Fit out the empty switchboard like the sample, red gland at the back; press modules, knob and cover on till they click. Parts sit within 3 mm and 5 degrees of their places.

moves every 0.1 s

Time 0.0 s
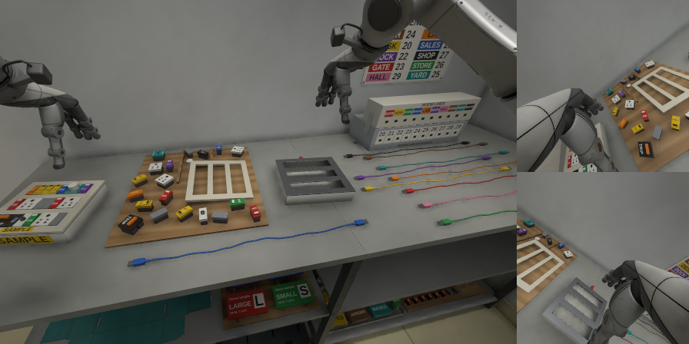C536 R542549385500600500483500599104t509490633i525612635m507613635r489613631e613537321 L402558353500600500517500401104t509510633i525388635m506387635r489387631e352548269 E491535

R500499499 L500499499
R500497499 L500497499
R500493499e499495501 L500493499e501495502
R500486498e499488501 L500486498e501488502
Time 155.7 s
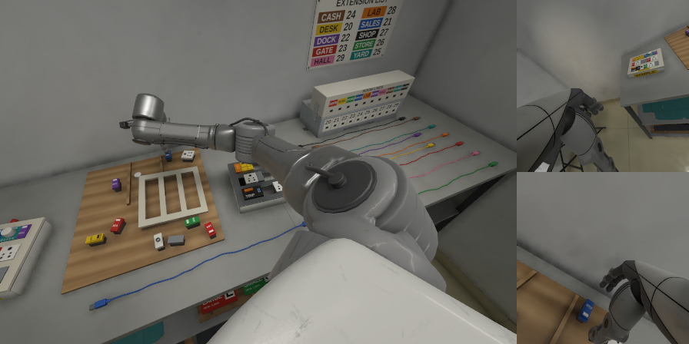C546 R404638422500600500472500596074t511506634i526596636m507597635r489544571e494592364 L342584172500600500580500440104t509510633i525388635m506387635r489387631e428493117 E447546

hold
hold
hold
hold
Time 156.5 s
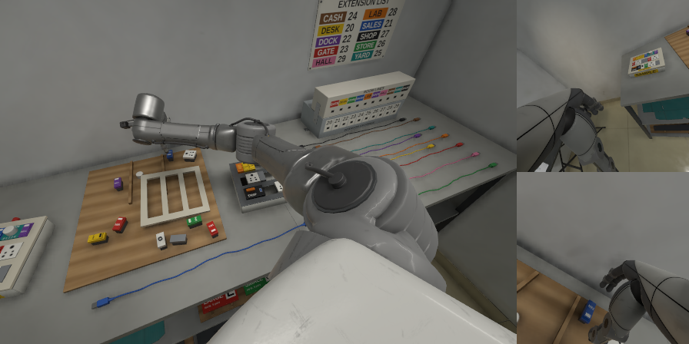C546 R405638422500600500472500596074t511506634i526596636m507597635r489544571e496592365 L343585172500600500580500440104t509510633i525388635m506387635r489387631e431493118 E448546

R502512502t500503500i500498500m500498500
R502525504500501500500t501506500i500494500m500494500
R501532503t501509500i500491500m500491500
R500527502t502510500i500490500m500490500
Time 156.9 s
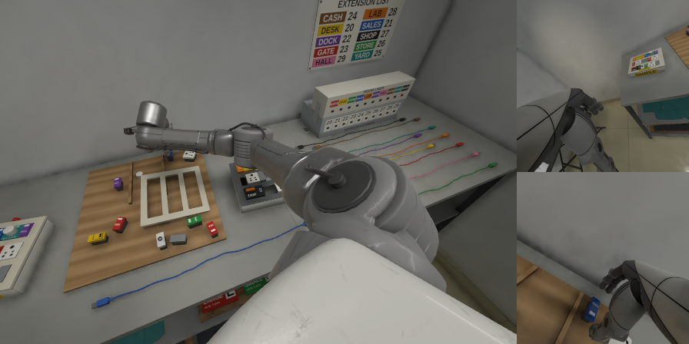C546 R405644423500600500472500596066t512510634i526592636m507593635r489544571e494595363 L343584172500600500580500440104t509510633i525388635m506387635r489387631e430493118 E447546

R501520500t502511500i500490500m500489500
R501512499t502510500m500489500
R502505499t500503500i500495500m500495500
Rt500497500i500499500m500499500
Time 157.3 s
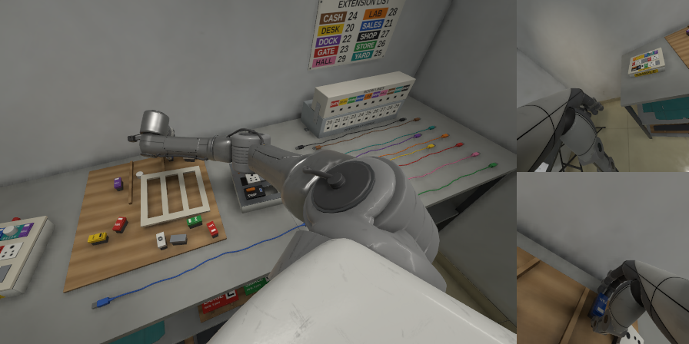C546 R404652423500600500472500596043t514521634i526580636m507580636r489544571e493597361 L343585172500600500580500440104t509510633i525388635m506387635r489387631e430493118 E448546

Rt500502500i500498500m500498499
Rt500508499i499496499m500496498r500500497
Rt501511499i499495499m500495499
Rt500510498r500500497
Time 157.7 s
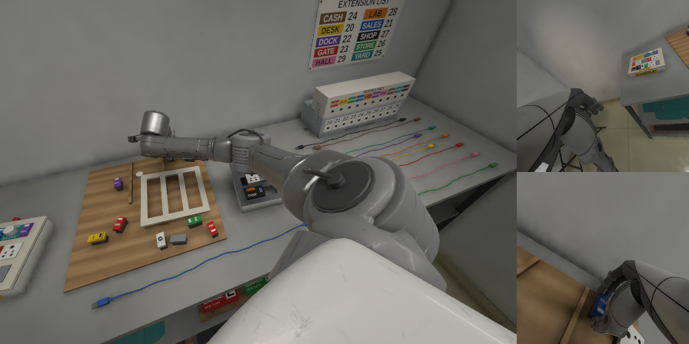C546 R405652423500600500473500596041t514521634i525579635m507579635r489544569e493597361 L343585172500600500580500440104t509510633i525388635m506387635r489387631e430493118 E448546

Rt500511498i500494499m500494499r500500497
Rt500511498m500493498r500500497
R501497500t500511498r500500497
R501489500t500511498r500501497
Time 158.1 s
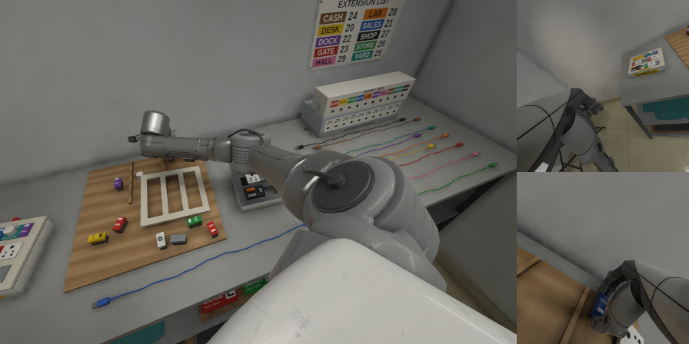C546 R405652423500600500473500596040t514521634i526578635m507578635r489544565e493597361 L343585172500600500580500440104t509510633i525388635m506387635r489387631e430493118 E448546

R501479500t500511498r500501497
R502472500500497500500t500511498r500501497
R502471500500493500500t500511498r500501498
R504479500500488500500t500511498r500501498e513488511
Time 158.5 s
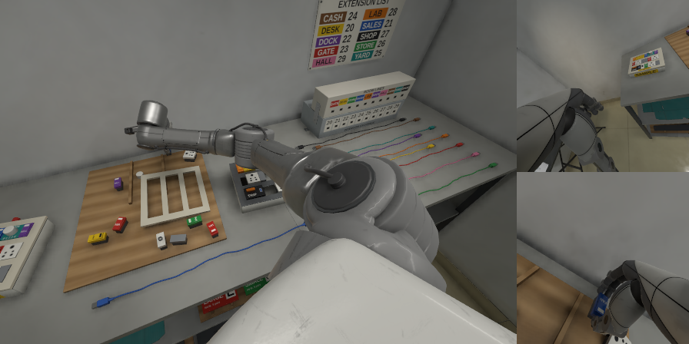C546 R405642423500600501468500595040t514521634i526578635m507578635r489545561e496594364 L343585172500600500580500440104t509510633i525388635m506387635r489387631e431493118 E448546

R505488499499483500500t500511498r500501499
R508493499499481500500t500511498
R510493498499481501500t500511498
R513493497500480501500t500511498
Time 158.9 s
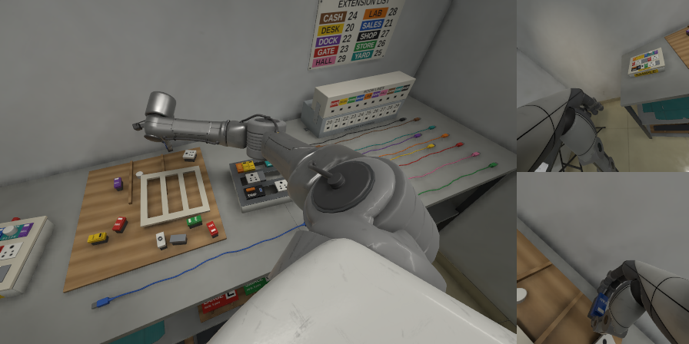C546 R407638423500600500446500584040t514521634i526578635m507578635r489546560e504591368 L343584172500600500580500440104t509510633i525388635m506387635r489387631e430493118 E448546

R515493497500480501500t500511498
R517494497500480500500t500511498
R519494497499481500500t500511498m500494499
R521495497499481500500t500511498
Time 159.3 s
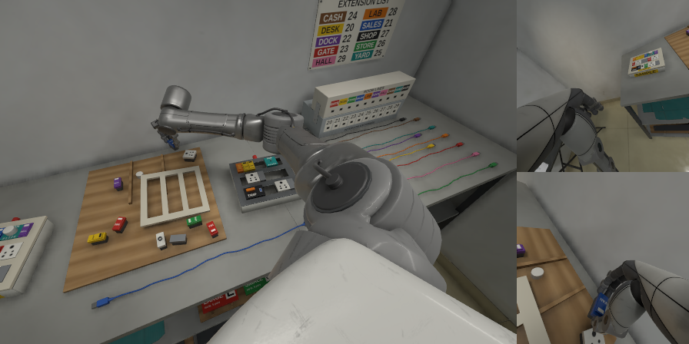C546 R413636422500600501424500565040t514521634i526578635m507578635r489546560e515588371 L343584172500600500580500440104t509510633i525388635m506387635r489387631e430493118 E448546

R522495496499480500500t500511498
R523495495499480500500t500511498
R525495495499480500500t500511498
R527496495499481501500t500511498
